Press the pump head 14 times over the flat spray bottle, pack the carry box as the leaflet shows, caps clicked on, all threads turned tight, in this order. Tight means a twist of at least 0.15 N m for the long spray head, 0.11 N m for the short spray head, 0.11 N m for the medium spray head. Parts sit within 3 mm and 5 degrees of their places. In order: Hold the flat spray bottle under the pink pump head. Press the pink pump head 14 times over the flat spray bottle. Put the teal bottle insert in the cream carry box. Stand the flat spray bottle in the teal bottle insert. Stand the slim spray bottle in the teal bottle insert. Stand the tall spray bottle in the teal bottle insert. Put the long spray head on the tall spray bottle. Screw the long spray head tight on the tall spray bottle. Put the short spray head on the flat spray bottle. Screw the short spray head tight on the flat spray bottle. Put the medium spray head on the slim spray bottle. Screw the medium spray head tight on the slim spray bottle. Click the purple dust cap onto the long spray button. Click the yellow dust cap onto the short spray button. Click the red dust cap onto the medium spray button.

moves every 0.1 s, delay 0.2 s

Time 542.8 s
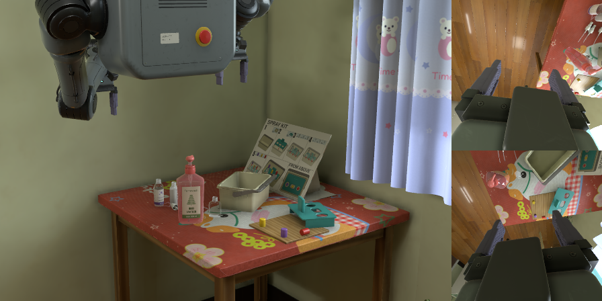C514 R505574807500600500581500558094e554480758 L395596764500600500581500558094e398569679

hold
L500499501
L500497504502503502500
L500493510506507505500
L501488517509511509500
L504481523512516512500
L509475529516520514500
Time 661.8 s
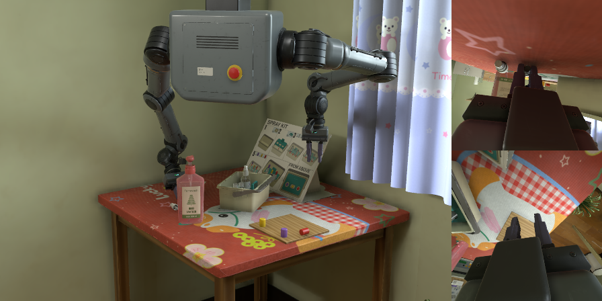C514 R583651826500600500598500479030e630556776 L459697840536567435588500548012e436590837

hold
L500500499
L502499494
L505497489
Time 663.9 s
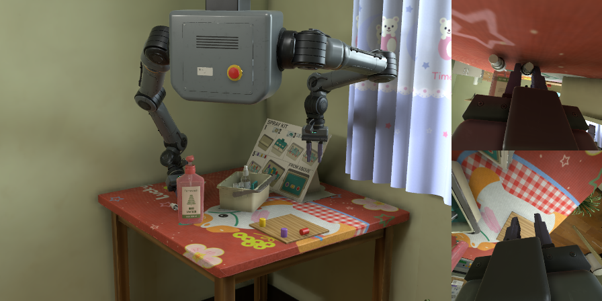C514 R583651826500600500598500479030e630556776 L462698834535567435588501548022e428590835

hold
L501483500
L502466500501500499500
L504457503505501498500
L510455504509502497500e452469495
L516454505513503496500
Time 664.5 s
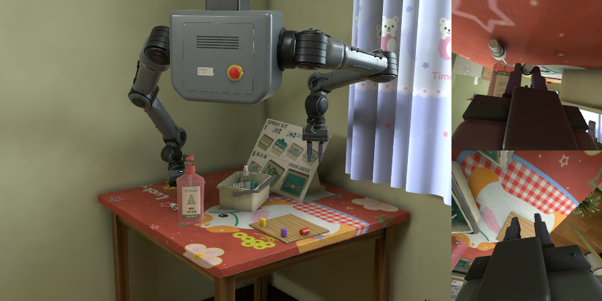C514 R583651826500600500598500479030e630556776 L463688834535568436588499548022e414582834

L519454505516503495500
L519460506517504496500
L519468506517504496500
L521477506517505496500
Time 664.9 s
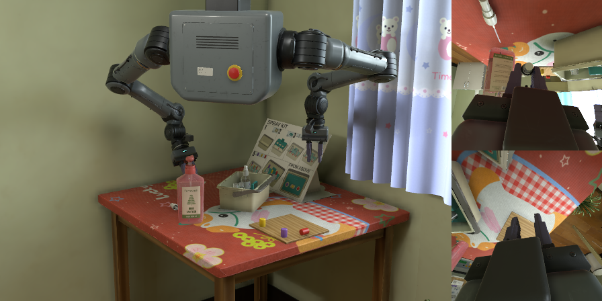C514 R583651826500600500598500479030e630556776 L470668837537579451590484542022e397570831

L520485505517505497500
L520491506518505498500
L520496507518505498500
L519499507518505499500
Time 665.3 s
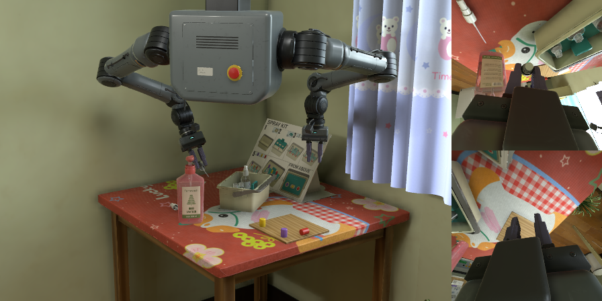C514 R583651826500600500598500479030e630556776 L478659839537588470591471529022e393566829

L519501506518505500500
L519501506518506500500e507504504
L519500507518506501500e509505505
L519500507518505502500e511508505
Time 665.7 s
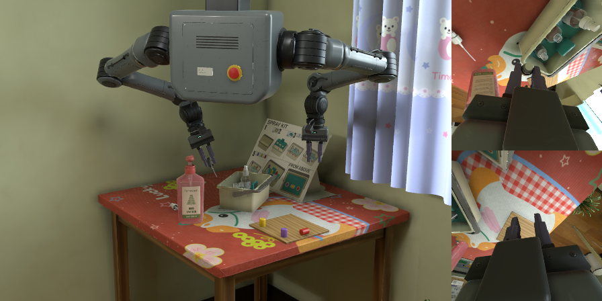C514 R583651826500600500598500479030e630556776 L487659842537593493593464512022e395568830

L519500506518505502500e512509505
L519500506517506503500
L518499507517506504500
L519499507518505504500
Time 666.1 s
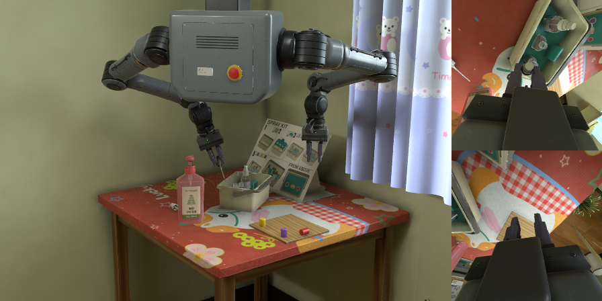C514 R583651826500600500598500479030e630556776 L495659845534593515594466494022e400572833

L519499507518505504500
L518499506517505505500
L518499506517505506500
L519499506517505507500
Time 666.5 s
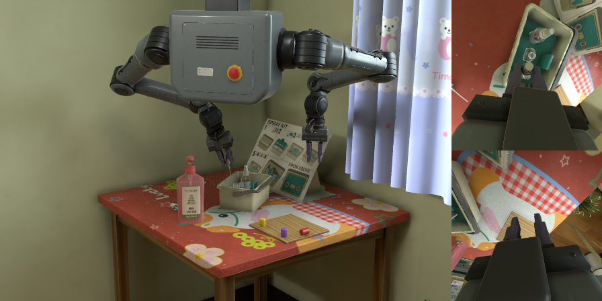C514 R583651826500600500598500479030e630556776 L504658849530588537595477478022e408577835

L519499506517505507500
L515503505514503506500e529495516
L511507504510502504500e529491516
L507506504507502503500e522493512
